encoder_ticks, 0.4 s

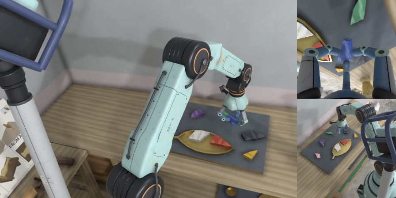R joints 31 34 90 5 48 49, 460 -281 83, 0 -1 -100, 13 -99 1, 31, tips 0 -25 132, 20 13 132, -20 11 132. Torso joints 272. Base. Camera -402 -207 900, 74 25 -62, 22 -97 -13
2396,2439,3072,2106,2600,2602,31,0,-25,132,20,13,132,-20,11,132,272,0,0,2048

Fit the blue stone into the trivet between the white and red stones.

2346,2345,3265,2111,2504,3119,16,0,-20,130,14,8,129,-13,9,128,272,0,0,2048
